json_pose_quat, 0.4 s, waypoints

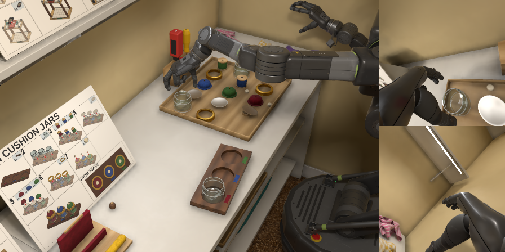R 412 -322 182, 89 -22 -41, 44 9 90, 96, tips 15 -12 123, 21 106 124, 4 106 125, -13 107 122, -28 104 102. L 681 261 109, 0 0 -100, -85 -53 0, 85, tips 15 3 124, 24 -97 125, 6 -96 125, -10 -41 66, -21 -39 60. Base. Camera 43 1491 1025, 34 -70 -63, -90 -44 0
{"right": {"position": [0.412, -0.322, 0.182], "rotation": [0.459, 0.608, 0.578, 0.291], "gripper": 0.096, "thumb": [0.015, -0.012, 0.123], "index": [0.021, 0.106, 0.124], "middle": [0.004, 0.106, 0.125], "ring": [-0.013, 0.107, 0.122], "little": [-0.028, 0.104, 0.102]}, "left": {"position": [0.681, 0.261, 0.109], "rotation": [0.001, 0.875, -0.485, 0.000], "gripper": 0.085, "thumb": [0.015, 0.003, 0.124], "index": [0.024, -0.097, 0.125], "middle": [0.006, -0.096, 0.125], "ring": [-0.010, -0.041, 0.066], "little": [-0.021, -0.039, 0.060]}, "base": [0.000, 0.000, 0.000]}

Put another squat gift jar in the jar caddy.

{"left": {"position": [0.679, 0.262, 0.046], "thumb": [0.015, 0.003, 0.125]}}
